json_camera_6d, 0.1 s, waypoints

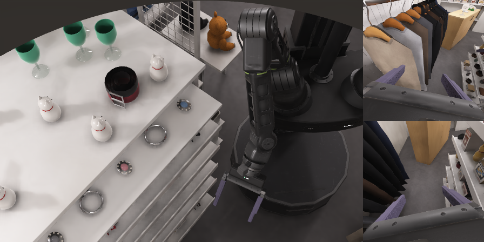R 168 285 1350, -30 89 34, -90 -38 21, 110. L 770 103 1225, -28 93 22, -85 -35 39, 110. Camera 1634, -4 -47 -88
{"right": {"position": [0.168, 0.285, 1.350], "rotation": [-0.318, 0.238, -0.918, -0.898, -0.385, 0.211], "gripper": 0.110}, "left": {"position": [0.770, 0.103, 1.225], "rotation": [-0.436, 0.075, -0.897, -0.854, -0.348, 0.387], "gripper": 0.110}}

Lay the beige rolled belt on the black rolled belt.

{"right": {"position": [0.164, 0.288, 1.360], "rotation": [-0.363, 0.209, -0.908, -0.854, -0.465, 0.234], "gripper": 0.110}, "left": {"position": [0.770, 0.103, 1.225], "rotation": [-0.436, 0.074, -0.897, -0.854, -0.349, 0.386], "gripper": 0.110}}
